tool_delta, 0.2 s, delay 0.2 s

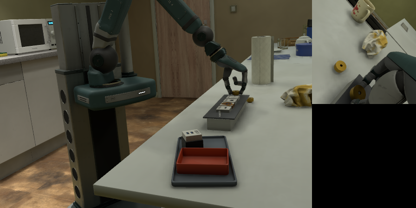R 279 259 1145, 0 100 0, 96 0 -27, 12, tips 14 27 124, 16 64 126, 6 43 70. Base. Camera 318, -2 24 97, 100 8 0

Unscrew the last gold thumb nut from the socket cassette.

R500500500500500500502t499497500i502504500m500500499 B500500500
